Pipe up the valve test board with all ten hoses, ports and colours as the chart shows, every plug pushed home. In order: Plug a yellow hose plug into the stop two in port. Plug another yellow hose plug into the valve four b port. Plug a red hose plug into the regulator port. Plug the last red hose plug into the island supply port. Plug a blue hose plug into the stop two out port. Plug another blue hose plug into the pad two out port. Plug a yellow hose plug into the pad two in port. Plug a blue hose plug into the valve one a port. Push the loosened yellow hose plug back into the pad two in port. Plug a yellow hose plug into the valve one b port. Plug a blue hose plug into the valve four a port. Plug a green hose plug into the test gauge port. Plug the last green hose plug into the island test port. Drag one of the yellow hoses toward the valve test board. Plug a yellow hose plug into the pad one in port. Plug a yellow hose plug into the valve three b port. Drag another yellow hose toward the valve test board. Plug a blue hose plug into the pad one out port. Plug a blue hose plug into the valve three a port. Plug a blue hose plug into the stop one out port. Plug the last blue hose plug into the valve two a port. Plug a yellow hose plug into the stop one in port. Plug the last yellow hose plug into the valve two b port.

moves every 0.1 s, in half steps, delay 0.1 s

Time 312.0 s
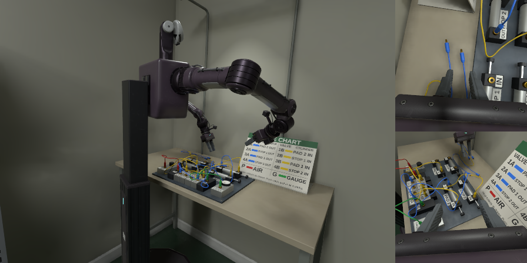C509 R572553496465556575587491548070e533482406 L533594601538588473441500419029e448487637

L524550477479510473500
L533562472472512467500
L533566470469512465500
L529562472473510466500
L520554478484506477500
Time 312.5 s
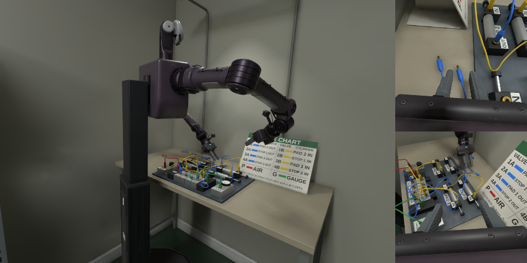C509 R572553496465556575587491548070e533482406 L542610594555567449433499426029e451503633

L512544486492502489500
L505528493497500494500
L499516496
L500508500
L498508500
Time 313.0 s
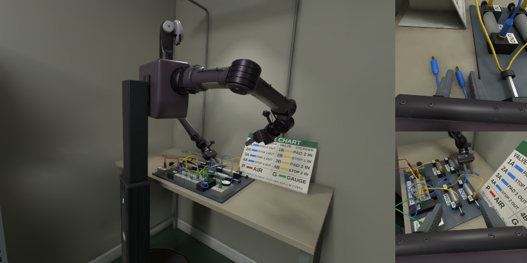C509 R572553496465556575587490548070e533482406 L545619591559559444431500428029e455516626

hold
hold
L496502501500500502470
hold
hold
hold
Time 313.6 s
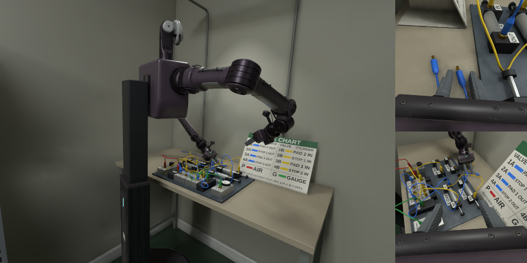C509 R572553496465556575587490548070e533482406 L545619591559559444431500427029e455517625

hold
L498502500
hold
L498492500
L498478500
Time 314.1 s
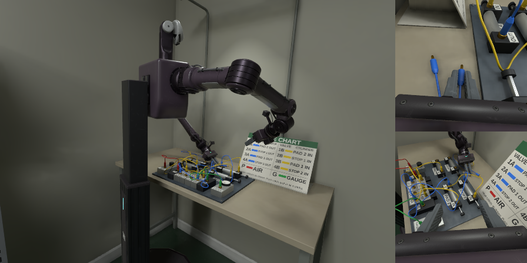C509 R572553496465556575587490548070e533482406 L545619591559559444431500427011e455517625

L496456501500500502500
L490440500499498506500
L473432499500496522500e490432532
L458430495501496538500
L448428495501494551500
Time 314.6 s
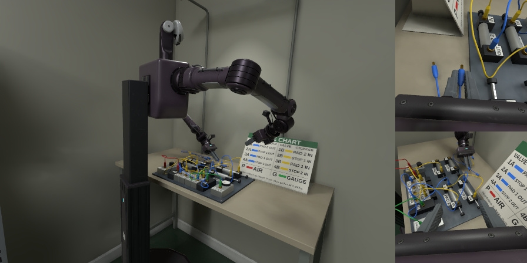C509 R572553496465556575587490548070e533482406 L541605591553566446434492426011e451506632

L438428495503490560500
L434426496508486564500
L432426496512486563500
L428430497515484562500
L422436498517482562500
